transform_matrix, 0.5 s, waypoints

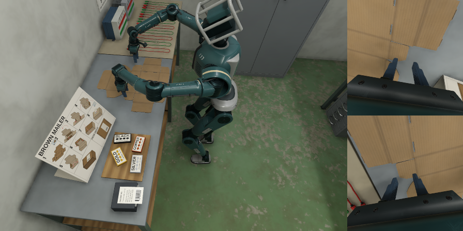R 579 -210 936, 0 10 -100, 0 100 10, 40. L 580 126 940, 0 -10 -100, -1 100 -10, 40. Base. Camera 186 1009 1965, 5 -58 -81, -100 -10 0
right matrix: -1.000 -0.001 0.000 0.579 -0.001 0.995 0.099 -0.210 0.000 0.099 -0.995 0.936; gripper: 0.040
left matrix: -1.000 -0.007 0.004 0.580 -0.008 0.995 -0.099 0.126 -0.003 -0.099 -0.995 0.940; gripper: 0.040
base: 0.000 0.000 0.000

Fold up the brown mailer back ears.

right matrix: -1.000 -0.001 0.000 0.577 -0.001 0.995 0.098 -0.213 0.000 0.098 -0.995 0.912
left matrix: -1.000 -0.007 0.005 0.578 -0.008 0.995 -0.099 0.121 -0.004 -0.099 -0.995 0.916
